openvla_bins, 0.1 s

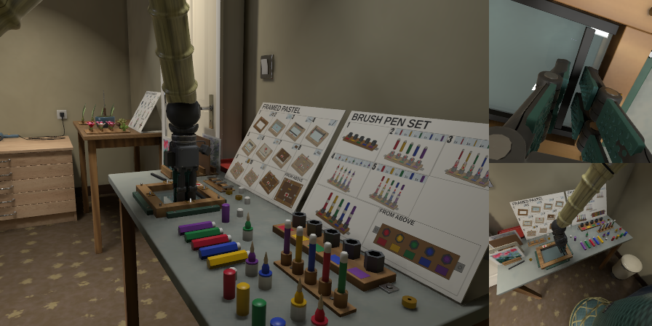R -159 95 990, -2 98 20, 47 19 -87, 14. Camera 1124, 2 -98 -21

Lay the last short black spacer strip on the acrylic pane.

128 128 128 128 128 128 51
